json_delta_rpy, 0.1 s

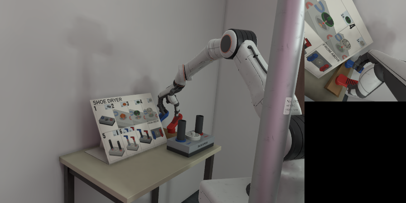R 861 80 159, 22 -30 -93, 80 60 -1, 63, tips 22 24 177, 33 109 178, 8 109 178, -14 57 94, -30 56 84. Camera -451 497 481, 96 -22 -19, -22 -97 6

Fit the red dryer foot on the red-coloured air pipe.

{"arm": {"position": {"x": 0.2, "y": -1.1, "z": -4.8}}}
